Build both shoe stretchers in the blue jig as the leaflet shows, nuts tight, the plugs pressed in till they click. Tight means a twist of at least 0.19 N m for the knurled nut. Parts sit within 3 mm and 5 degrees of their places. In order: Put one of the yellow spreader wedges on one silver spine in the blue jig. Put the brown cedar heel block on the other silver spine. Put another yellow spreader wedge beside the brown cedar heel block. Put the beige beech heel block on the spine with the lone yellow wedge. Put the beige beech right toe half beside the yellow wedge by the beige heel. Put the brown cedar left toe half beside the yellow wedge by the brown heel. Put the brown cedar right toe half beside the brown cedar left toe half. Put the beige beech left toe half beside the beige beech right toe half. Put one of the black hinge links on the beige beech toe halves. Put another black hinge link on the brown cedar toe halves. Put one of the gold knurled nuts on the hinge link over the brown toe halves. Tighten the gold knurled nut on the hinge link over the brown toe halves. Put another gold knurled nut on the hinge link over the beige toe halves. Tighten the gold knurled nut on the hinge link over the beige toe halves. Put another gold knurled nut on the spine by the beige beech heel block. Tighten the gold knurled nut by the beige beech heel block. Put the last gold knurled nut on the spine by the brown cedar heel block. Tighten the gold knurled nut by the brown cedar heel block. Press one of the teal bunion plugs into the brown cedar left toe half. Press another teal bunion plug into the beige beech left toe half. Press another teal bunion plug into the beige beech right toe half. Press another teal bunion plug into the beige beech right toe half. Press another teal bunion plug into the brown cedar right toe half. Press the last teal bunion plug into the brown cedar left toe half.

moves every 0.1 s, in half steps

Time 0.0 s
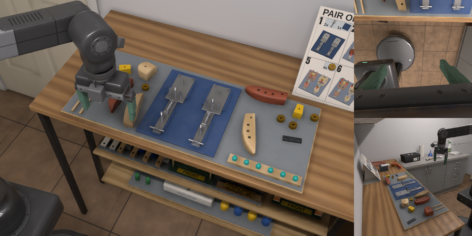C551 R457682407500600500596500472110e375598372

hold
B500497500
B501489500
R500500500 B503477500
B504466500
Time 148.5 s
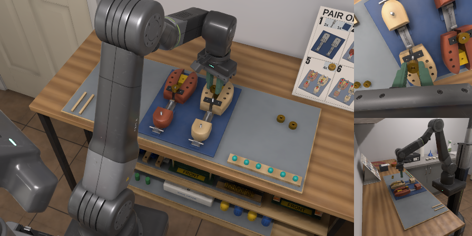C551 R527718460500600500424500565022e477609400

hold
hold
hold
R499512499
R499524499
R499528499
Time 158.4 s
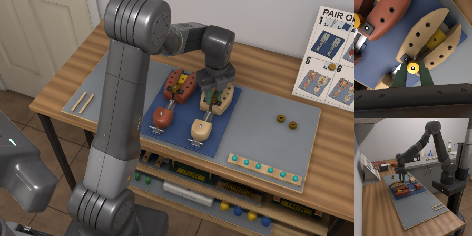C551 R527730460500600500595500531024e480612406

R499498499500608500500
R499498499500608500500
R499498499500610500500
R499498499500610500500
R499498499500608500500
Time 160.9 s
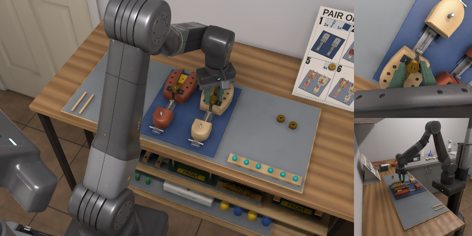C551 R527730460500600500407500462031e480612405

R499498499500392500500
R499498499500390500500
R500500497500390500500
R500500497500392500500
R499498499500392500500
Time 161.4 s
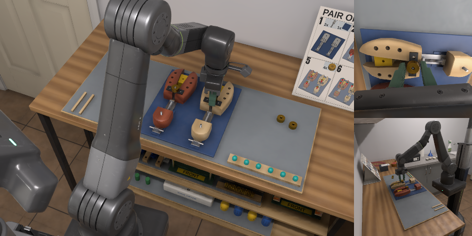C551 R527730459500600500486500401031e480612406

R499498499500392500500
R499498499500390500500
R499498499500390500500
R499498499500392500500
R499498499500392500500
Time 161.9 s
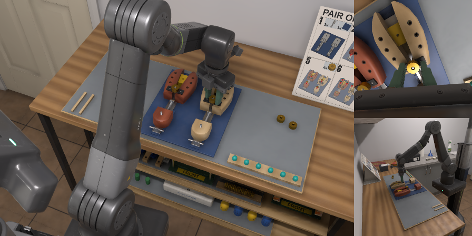C551 R527730460500600500579500439031e480612406

R498498496500392500500
R498500496500392500500
R499500499500390500500
R499498499500390500500
R499498499500392500500
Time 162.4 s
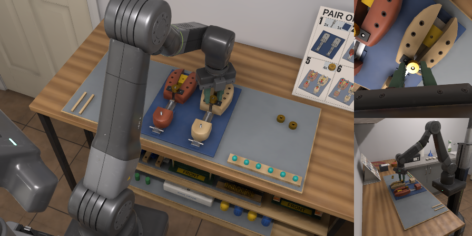C551 R527730460500600500593500538031e480612406

R499498499500392500500
R499498499501390499500
R499498499501390499500
R499498499500392500500
R499500499500392500500
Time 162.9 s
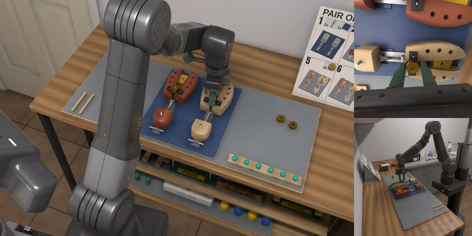C551 R527730460500600500514500599031e480612406

R500500497500392500500
R500498497500392500500
R499498499500390500500
R497498497500398500500
R497498497500438500500
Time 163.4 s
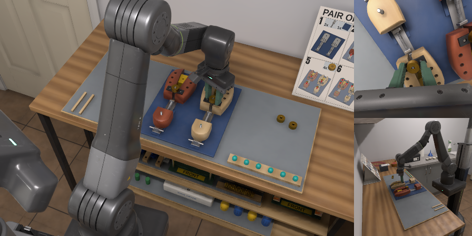C551 R527730459500600500426500567031e480612406

R499498499
R499498499500496500500
R499498499500500500469
hold
hold
hold
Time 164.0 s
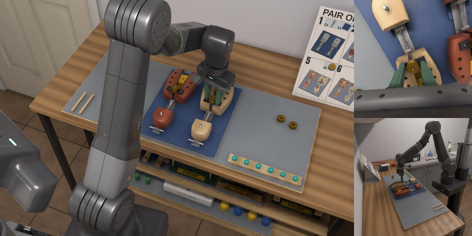C551 R527730460500600500423500564027e480612406

hold
hold
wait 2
R500500497501546499500
R500500497501592499500
R500500497500608500500
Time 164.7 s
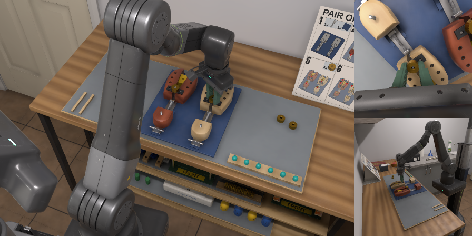C551 R527730460500600500450500586022e480612406

R499500499500608500500
R499500499500608500500
R499498499500610500500
R499498499500610500500
R499498499500608500500
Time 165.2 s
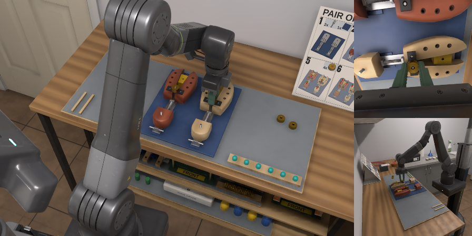C551 R527730460500600500550500587022e480612406

R499498499500608500500
R499498499500610500500
R499498499500610500500
R499498499500608500500
R499498499500608500500
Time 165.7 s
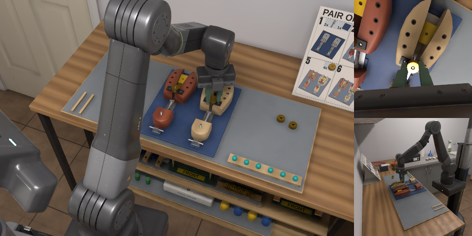C551 R527730459500600500600500501022e480612406

R499498499500610500500
R499498499500610500500
R500498497500608500500
R500498497500608500500
R500498497500610500500
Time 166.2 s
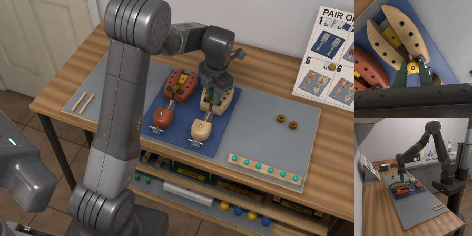C551 R527730460500600500551500414022e480612406

R499498499500610500500
R499498499500608500500
R500498497500608500500
R500498497500610500500
R500498497500610500500
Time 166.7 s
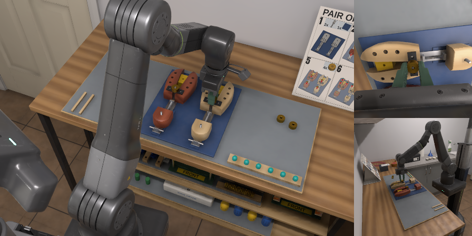C551 R527730460500600500450500413022e480612405

R499498499500608500500
R499498499500608500500
R499498499500610500500
R499498499500610500500
R499498499500602500510
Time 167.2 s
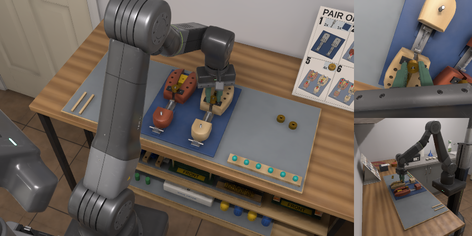C551 R527730460500600500400500500022e480612405

R499498499500562500508
R499498499500520500500
hold
hold
hold
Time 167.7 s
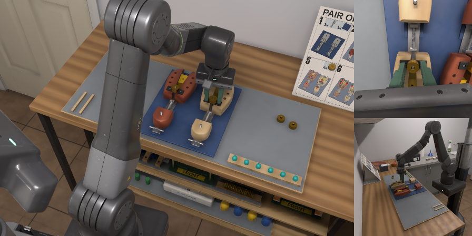C551 R527730460500600500404500527030e480612406

R497500497500492500500
R498498496500454500500
R500498497500412500500
R499498499500394500500
R499498499500392500500
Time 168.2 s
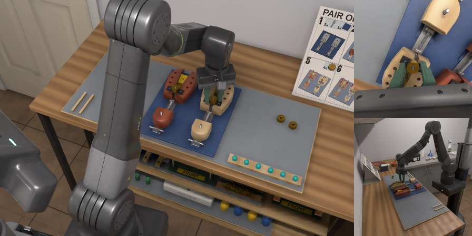C551 R527730460500600500404500472030e480612406

R499498499500392500500
R499498499500392500500
R499500499500392500500
R499500499500390500500
R500498497500390500500
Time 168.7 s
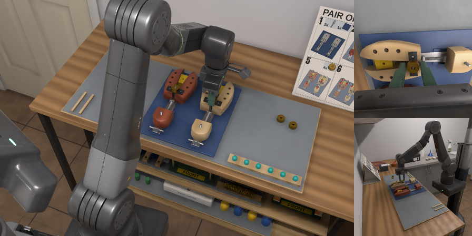C551 R527730460500600500476500403030e480612406

R500498497500392500500
R499498499500392500500
R499498499500390500500
R497498497500390500500
R497498497500392500500
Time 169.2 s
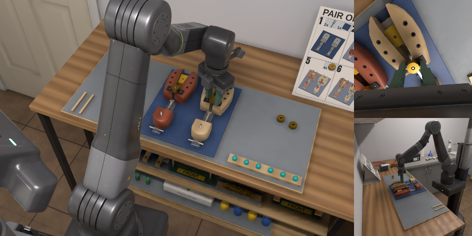C551 R527730460500600500572500431030e480612406

R499498499500392500500
R499500499500392500500
R500500497500392500500
R500498497500390500500
R499498499500390500500
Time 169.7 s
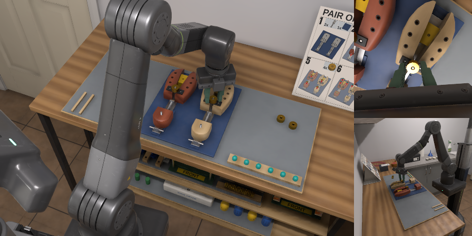C551 R527730459500600500596500528030e480613406

R499498499501392499500
R499498499501392499500
R499498499500390500500
R499500499500390500500
R499500499500392500500
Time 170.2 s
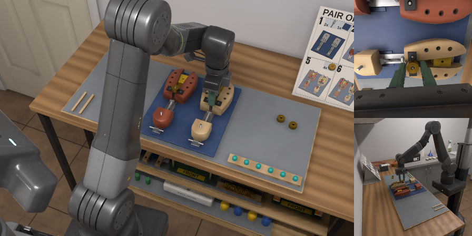C551 R527730460500600500524500597030e480612406

R497498497500392500500
R499498499500392500500
R500498497500392500500
R500498497500398500500
R499498499500436500500
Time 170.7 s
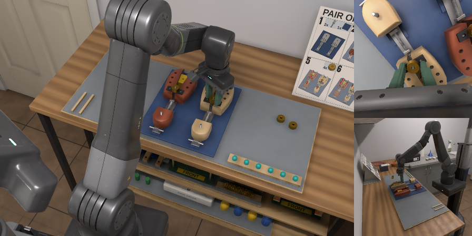C551 R527730460500600500430500571030e480613406

hold
hold
R497498497501500501470
hold
R500498497
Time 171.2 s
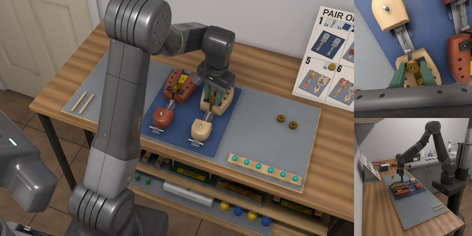C551 R527730460499600500423499564030e480612406

hold
hold
hold
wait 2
R499500499500548497500
R499500499500594497500
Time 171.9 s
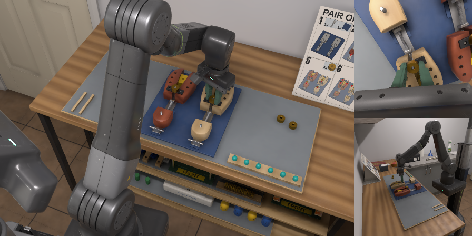C551 R527730460500600500433500575024e480612406

R499500499500608500500
R499500499500608500500
R499500499500608500500
R499500499500608500500
R499500499500608500500
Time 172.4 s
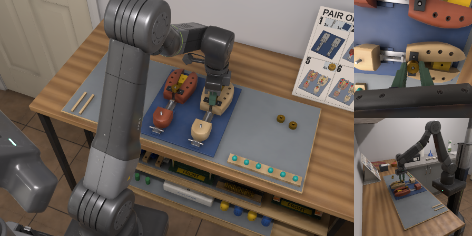C551 R527730460500600500530500595024e480612406

R499500499500610500500
R500498497500610500500
R500498497500608500500
R499498499500608500500
R499498499500610500500
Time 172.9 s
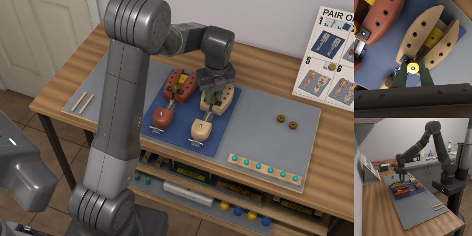C551 R527730460500600500598500522024e480612406

R499498499500610500500
R499498499500608500500
R499498499500608500500
R499498499500610500500
R499498499500610500500
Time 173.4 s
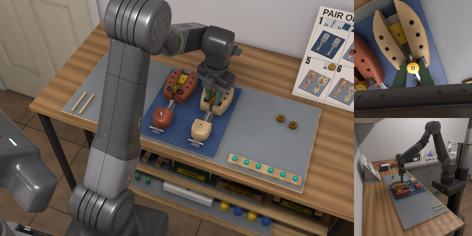C551 R527730460500600500567500426024e480613406

R499498499500608500500
R499498499500608500500
R499498499500610500500
R499498499500610500500
R499498499500608500500
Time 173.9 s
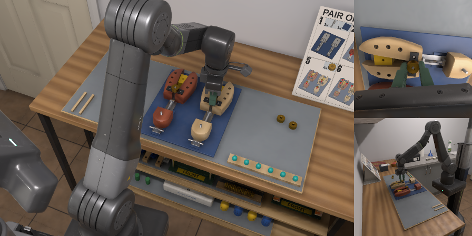C551 R527730460500600500469500405024e480613406

R499498499500608500500
R499498499500610500500
R499498499500610500500
R499498499500608500500
R499498499500608500500
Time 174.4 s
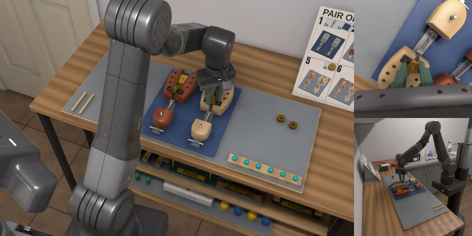C551 R527730459500600500402500479024e480612406

R499498499500602500510
R499498499500564500507
hold
hold
R499498499500492500500
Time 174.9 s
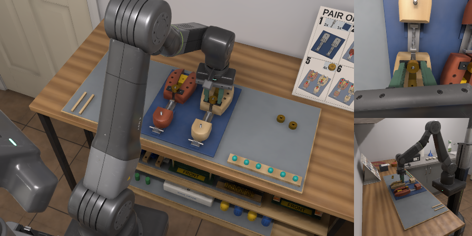C551 R527730460500600500404500527031e480612406

R499498499500454500500
R497500497500412500500
R497500497500394500500
R500498497500392500500
R500498497500392500500
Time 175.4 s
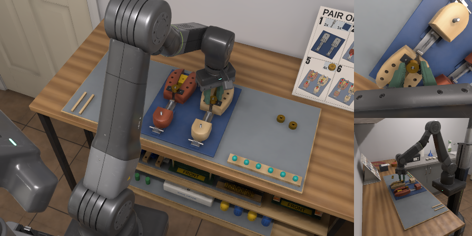C551 R527730460500600500412500453031e480613406

R499498499500390500500
R499498499500390500500
R499498499500392500500
R499500499500392500500
R499500499500392500500
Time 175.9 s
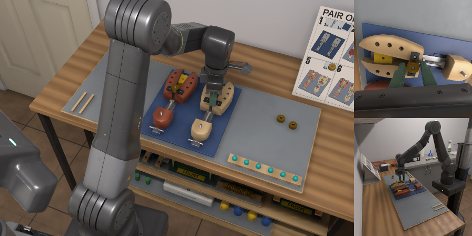C551 R527730460500600500497500400031e480613406

R499498499500390500500
R498498496500390500500
R498498496500392500500
R499498499500392500500
R500498500500392500500
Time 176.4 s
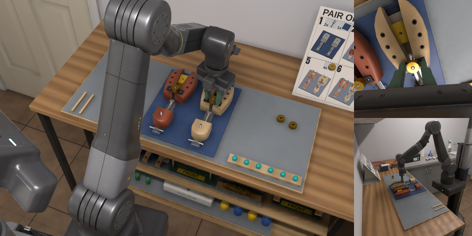C551 R527730459500600500585500447031e480612406

R499498499500398500500
R499498499500436500500
hold
hold
R497500497500500500469
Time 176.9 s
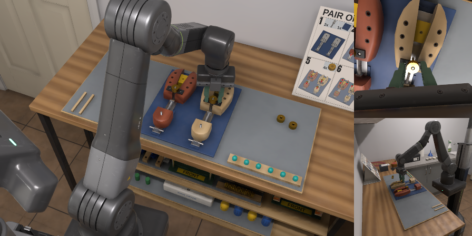C551 R527730460500600500600500493031e480613406

hold
R500498497
hold
R499498499
hold
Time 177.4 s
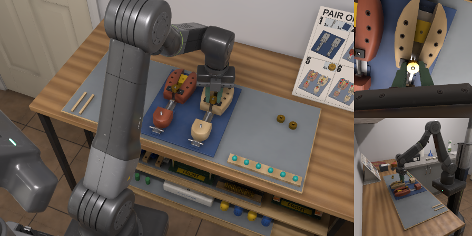C551 R527730459500600500600500494023e480613406

R499498499500508500500
R499498499500548500500
R499498499500588500500
R499498499500604500500
R499498499500608500500
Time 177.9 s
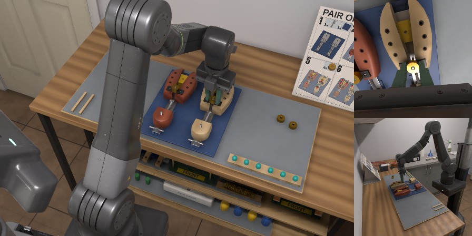C551 R527730460500600500581500442023e480613406

R499498499500610500500
R499498499500610500500
R499498499500608500500
R499498499500608500500
R499498499500610500500
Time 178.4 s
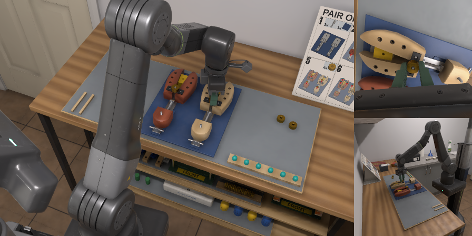C551 R527730460499600500490500400023e480613406

R499498499500610500500
R499498499499610499500
R499498499499604499500
R499498499500564500500
R500498497501522499500
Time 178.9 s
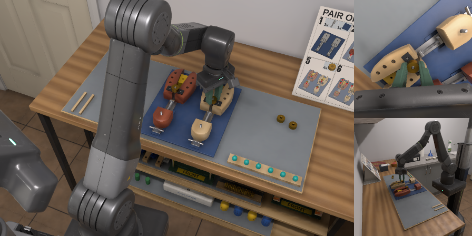C551 R527730460500600500416499446022e480613406

hold
R500498497500500500500
hold
hold
R499498499500542500500
R499498499500578500500
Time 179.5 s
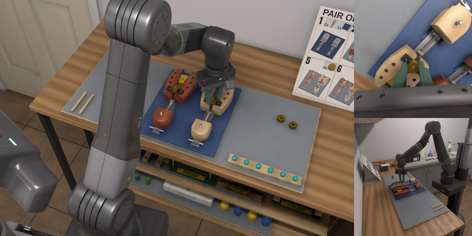C551 R527730460500600500406500465023e480613406

R499498499500558500500
hold
R499498499500506500500
hold
R499498499500504500510
R499498499500504500509
hold
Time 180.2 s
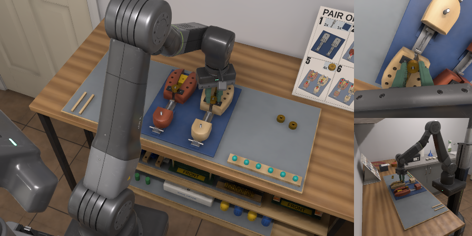C551 R527730460500600500402500482023e480613406

hold
hold
hold
hold
hold
R500480497501498499500
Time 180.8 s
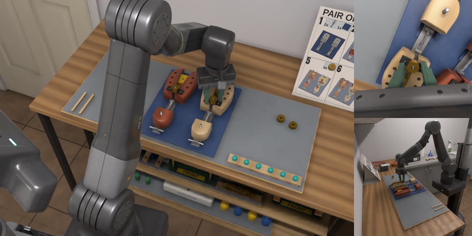C551 R527730460500600500402500483032e480613406

R504462496501490499511
R528462490500460500500
R553474486500426500500
R567486482500408500500
R568494481500402500500
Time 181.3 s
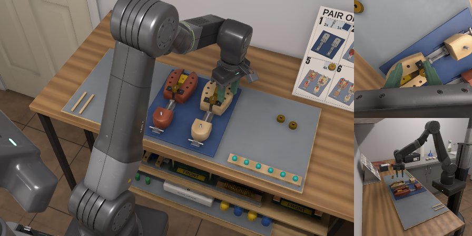C551 R539723456500600500428500431043e483612403

R568500481500400500500
R568504481500400500500
R568506481500402500500
R568508481499402499500
R568510481500400497500
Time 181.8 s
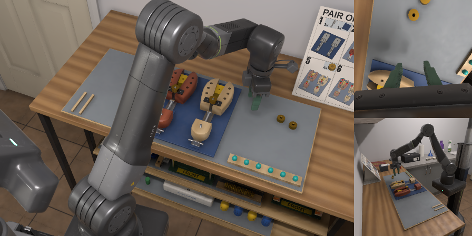C551 R559725452500600500514500401043e494617404

R568512481501400499500
R568512481500400500500
R567514482500400500500
R567516482500400500500
R567516482501402499500
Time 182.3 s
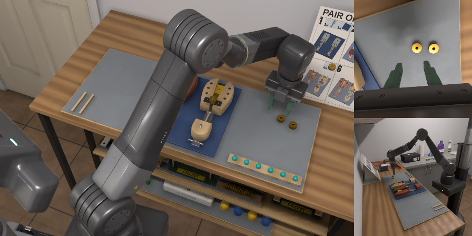C551 R578729447499600500589501455043e507625406

R563518484501408499500
R557520484500416497500
R540516488500438497500
R524512492500462500500
R510504495500480500500
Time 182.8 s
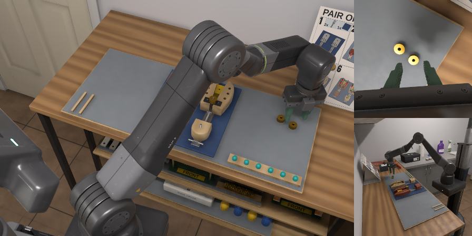C551 R591734443499600500599501512043e517632407

hold
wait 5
R497498500
hold
hold
hold
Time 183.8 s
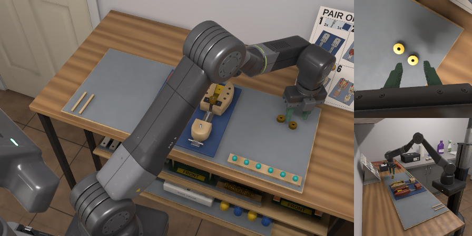C551 R591734444500600500599500513043e517633407

R496508499
R496520499
R497532497
R499536499
R499530499
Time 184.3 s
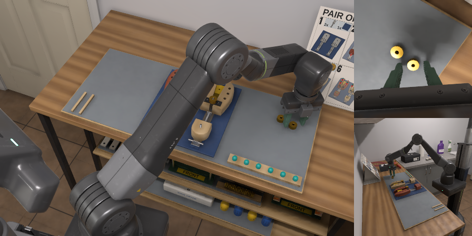C551 R590741444500600500599501513043e519635408

R499518499
hold
hold
R496498499500500500460
R496498499500500500460
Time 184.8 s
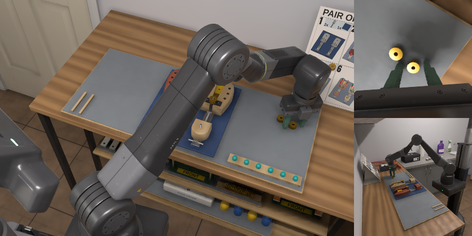C551 R590743444500600500599500513043e519636409

R499498499500500500460
hold
hold
R497498500501500499477
hold
